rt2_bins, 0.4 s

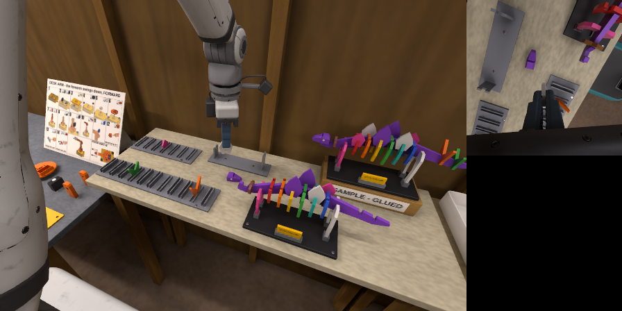R 536 10 158, 0 1 -100, -89 -45 0, 4. Base. Camera 109 -178 471, 74 29 -61, 37 -93 1

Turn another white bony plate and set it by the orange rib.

0 111 56 139 128 129 76 255 128 128 128
